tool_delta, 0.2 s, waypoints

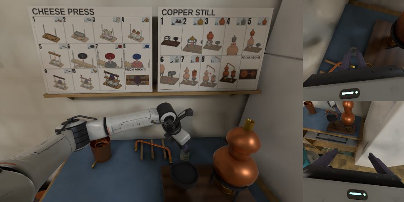R 405 257 -90, -6 73 68, 100 0 9, 128. L 152 484 473, 39 89 23, 51 0 -86, 21. Base. Head 37 26. Camera 1388, 0 44 90, 100 0 0

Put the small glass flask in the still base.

R499500499499501501500 L511501478500500500479 B500500500
